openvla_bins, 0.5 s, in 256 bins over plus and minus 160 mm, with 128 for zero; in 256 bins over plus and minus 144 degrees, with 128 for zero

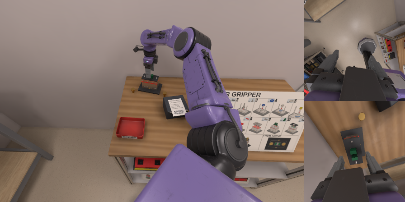R -12 -179 853, 0 65 76, -26 73 -63, 68. L -544 241 5, 0 65 76, 64 -58 50, 94. Base. Head -50 49. Camera 670, 0 -65 -76

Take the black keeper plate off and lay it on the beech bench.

128 145 148 128 128 128 184 128 128 128 128 128 128 255 128 128 128 128 128
